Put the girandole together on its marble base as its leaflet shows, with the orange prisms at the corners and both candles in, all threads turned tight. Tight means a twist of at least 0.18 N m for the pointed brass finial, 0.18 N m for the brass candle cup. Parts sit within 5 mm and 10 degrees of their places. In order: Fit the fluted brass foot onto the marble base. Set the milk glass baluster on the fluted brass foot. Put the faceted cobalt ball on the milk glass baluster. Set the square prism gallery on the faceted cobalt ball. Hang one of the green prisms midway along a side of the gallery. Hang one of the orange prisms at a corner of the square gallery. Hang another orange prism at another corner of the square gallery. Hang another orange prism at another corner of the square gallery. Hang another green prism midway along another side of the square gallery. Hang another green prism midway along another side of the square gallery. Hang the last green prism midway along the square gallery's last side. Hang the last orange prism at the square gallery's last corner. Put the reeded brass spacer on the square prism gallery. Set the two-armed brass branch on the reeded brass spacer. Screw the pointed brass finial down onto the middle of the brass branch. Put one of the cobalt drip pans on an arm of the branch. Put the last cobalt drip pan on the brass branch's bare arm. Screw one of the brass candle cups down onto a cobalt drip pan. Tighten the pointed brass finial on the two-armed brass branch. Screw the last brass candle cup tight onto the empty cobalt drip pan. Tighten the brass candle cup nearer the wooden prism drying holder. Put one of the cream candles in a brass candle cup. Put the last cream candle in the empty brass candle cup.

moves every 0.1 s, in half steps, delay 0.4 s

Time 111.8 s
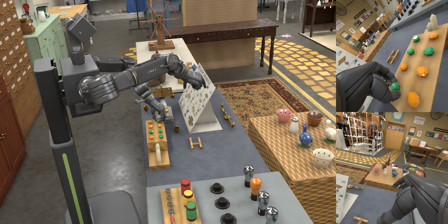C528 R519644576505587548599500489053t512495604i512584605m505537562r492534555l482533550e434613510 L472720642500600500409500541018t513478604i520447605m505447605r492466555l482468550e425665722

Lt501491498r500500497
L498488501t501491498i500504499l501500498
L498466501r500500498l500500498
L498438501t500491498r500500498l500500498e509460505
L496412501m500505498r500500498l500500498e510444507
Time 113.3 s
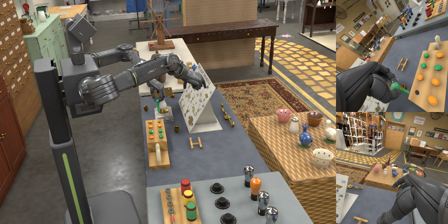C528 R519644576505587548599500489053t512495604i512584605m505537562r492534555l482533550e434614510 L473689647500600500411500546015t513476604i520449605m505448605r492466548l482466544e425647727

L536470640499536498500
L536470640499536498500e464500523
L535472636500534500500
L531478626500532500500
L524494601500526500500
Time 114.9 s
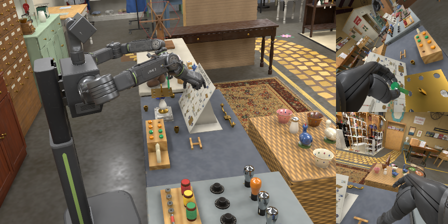C528 R519644576505587548599500489053t512495604i512584605m505537562r492534555l482533550e434613510 L488680701500600500442500581015t513476604i520449605m505448605r491465547l482465543e405646742

L498548499
L498556499500500500500
L498562501e501520498
L498564501
L498556501
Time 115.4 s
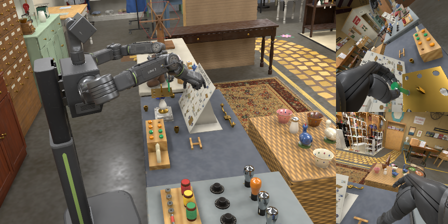C528 R519644576505587548599500489053t512495604i512584605m505537562r492534555l482533550e434613510 L488685700500600501442500582015t513476604i520449605m505448605r491465547l482465543e405648741

L496544501
L496526499
hold
hold
hold
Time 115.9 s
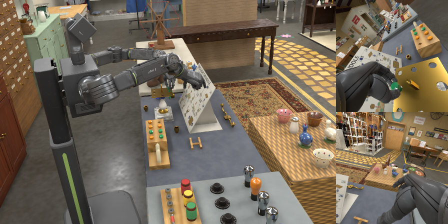C528 R519644576505587548599500489053t512495604i512584605m505537562r492534555l482533550e434614510 L488697701500600501442499582015t513476604i520449605m505448605r491465547l482465543e405652741

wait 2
Lt500490497i499505498m500505498r500499500
Lt500497499i500502499m500502499
Lt500501500i500499500m500499500r500501500
L498500501t500501500i500498500r500501500
Lt500501500i500498500m500498500
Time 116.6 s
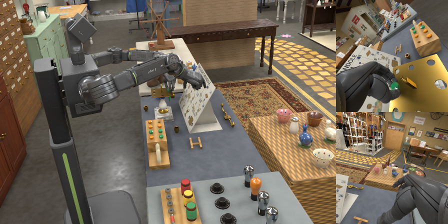C528 R519644576505587548599500489053t512495604i512584605m505537562r492534555l482533550e434614510 L488700700500600501442500582015t513476604i520449605m505447605r491465547l482465543e405654741

Lt500502500i500497500m500497500
Lt500506500i500493500m500493500r500500501l500501501
Li500492500m500493500r500501503
L498498499t500504500l500502504
Lr500501506
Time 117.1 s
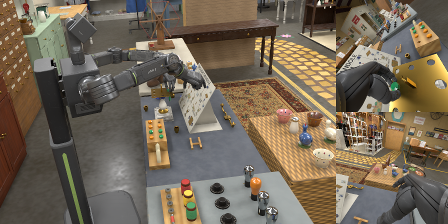C528 R519644576505587548599500489053t512495604i512584605m505537562r492534555l482533550e434614510 L488700700500600501442500582019t513478604i520446605m505445605r491465547l482465543e405654741

Ll501501505
hold
L498494499r500500502l501500503
L498476501
L498454499l500500501
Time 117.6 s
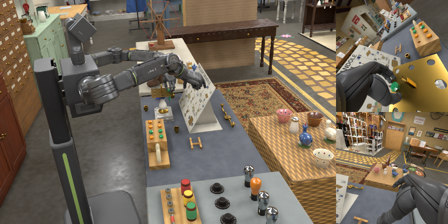C528 R519644576505587548599500489053t512495604i512584605m505537562r492534555l482533550e434614510 L488700700500600501442500582033t513483604i520438605m505438605r492467552l482467546e405654741

L495428494
L490414485
L474424453
L457446419e497474503
L445468392e499476502
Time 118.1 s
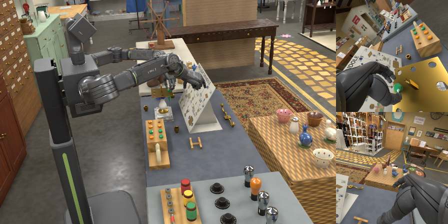C528 R519644576505587548599500489053t512495604i512584605m505537562r492534555l482533550e434614510 L488696700500600501442500582033t513484604i520438605m505438605r492467555l482467550e405653741

L438484377
L436494372498500501500
L434498370
L434500372
L434504372
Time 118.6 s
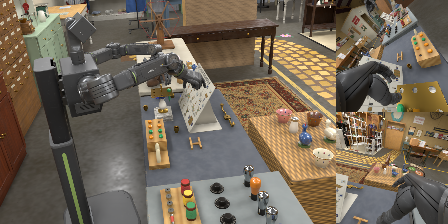C528 R519644576505587548599500489053t512495604i512584605m505537562r492534555l482533550e434613510 L482684687501600501442499581033t513484604i520438605m505438605r492467555l482467550e405647742

L435516374
L438534379
L444562394
L453584411e545542461
L465600435
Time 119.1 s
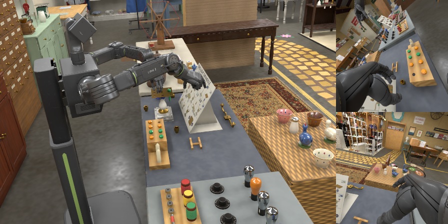C528 R519644576505587548599500489053t512495604i512584605m505537562r492534555l482533550e434613510 L470684662500600501442499581033t513484604i520438605m505438605r492467555l482467550e409645739

L475604457
L484590476
L489570488
L493544496
L496522501
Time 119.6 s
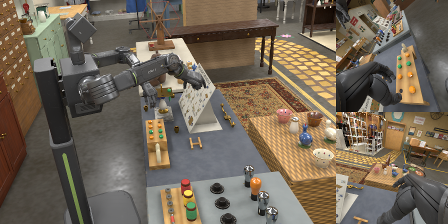C528 R519644576505587548599500489053t512495604i512584605m505537562r492534555l482533550e434613510 L461699643500600501442499581033t513484604i520438605m505438605r492467555l482467550e419651732

hold
hold
hold
L498520499
L498540499
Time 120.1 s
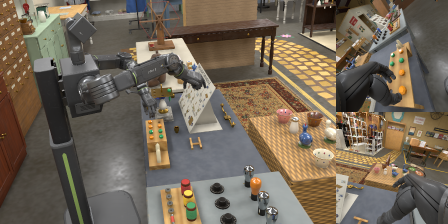C528 R519644576505587548599500489053t512495604i512584605m505537562r492534555l482533550e434613510 L459710641500600500442500581033t513484604i520438605m505438605r492467555l482467550e420660730

L498554499
L498552501
L498536501
hold
hold
hold
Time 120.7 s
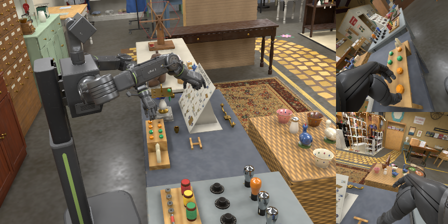C528 R519644576505587548599500489053t512495604i512584605m505537562r492534555l482533550e434613510 L459715640500600500442500581033t513484604i520438605m505438605r492467555l482467550e419663729

hold
Lt500498500i499502500m500502500
Lt500496500i499504500m500505500
Lt500496500
Lt500496500i500504500m500505500
Lt500497500i500503500m500505500
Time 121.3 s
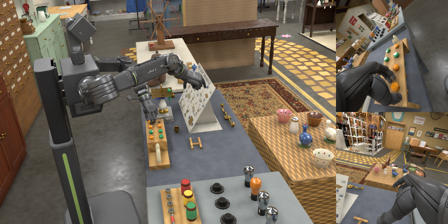C528 R519644576505587548599500489053t512495604i512584605m505537562r492534555l482533550e434613510 L459719640500600500442500581033t513484604i520438605m505438605r492467555l482467550e419665729

Lt500497500i500503500m500505500
Lt500497500i500503500m500505500
Lt500496500i500503500m500505500
Lt499501500i500503500m500499500
Li500504500
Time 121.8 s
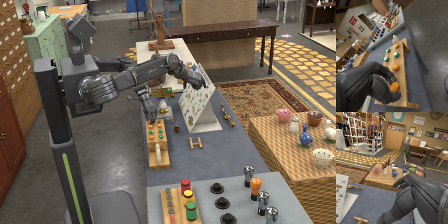C528 R519644576505587548599500489053t512495604i512584605m505537562r492534555l482533550e434613510 L459719640500600500442500581023t513479604i520443605m505444605r492467555l482467550e419665729

Lt500498499i500499500m500502499
Lt501491498i500501499m500506498l500500499
Lt502485497i499503499m500508498r500500498l500500498
Lt502484496i499506498m500508497l501500498
L498496501t501486496i499507498r500500497l501500498
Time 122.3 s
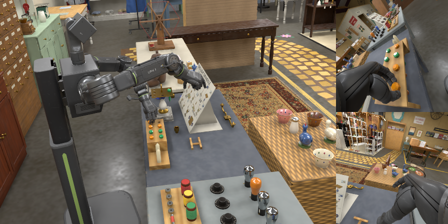C528 R519644576505587548599500489053t512495604i512584605m505537562r492534555l482533550e434613510 L459719640500600500442500581019t513479605i520447605m505447605r492467555l482467550e419665729

L498478501l501500498
L498454499m499508497r500500498e509466505
L498424499r500500498l500500498e510452509
L499400502e513436506
L502388507t500491498i499505499m500506498r500500498l500500498
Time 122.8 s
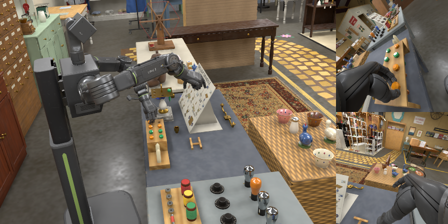C528 R519644576505587548599500489053t512495604i512584605m505537562r492534555l482533550e434613510 L459719641500600500442500581015t514475604i520447605m505448605r492467553l482467548e419665729

L509386519r500500498
L525400549t500488497i499506498m500507497r500499498l500499498
L544418578t500486496
L557434603t500485495i499506498
L566442616t500488496r500499499l500499499
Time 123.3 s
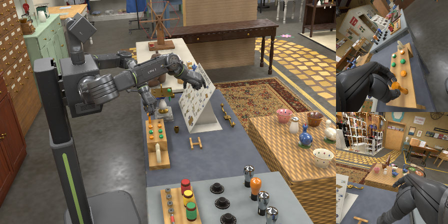C528 R519644576505587548599500489053t512495604i512584605m505537562r492534555l482533550e434613510 L460707641500600500442500581015t514475604i520447605m504449605r492467550l482467545e420656730

L569446620t500487496
L569448620t500486496m500508497r500499499
L570450621r500499499
L569452620
L566456616
